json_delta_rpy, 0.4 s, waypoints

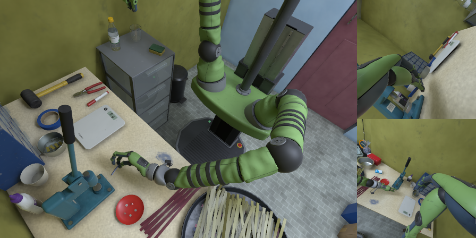R 463 -239 1498, 0 0 -100, 100 0 0, 118, tips 15 -28 141, 23 110 144, 6 110 144. L 757 -121 960, 50 -55 -67, 0 77 -64, 8, tips 23 -36 146, 24 -51 144, 6 -66 144. Camera 862 203 1769, -47 -32 -82, -68 72 10

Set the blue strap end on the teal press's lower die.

{"right": {"position": {"x": -0.1, "y": -0.1, "z": 0.0}}, "left": {"position": {"x": 41.9, "y": -0.8, "z": 0.5}, "rotation": {"roll": 0.0, "pitch": -0.4, "yaw": 1.5}, "grip": 0.00, "thumb": {"thumb_x": 0.3, "thumb_y": -3.3, "thumb_z": 0.1}, "index": {"index_x": -1.3, "index_y": 5.3, "index_z": -2.1}, "middle": {"middle_x": 0.0, "middle_y": -0.2, "middle_z": 0.1}}}
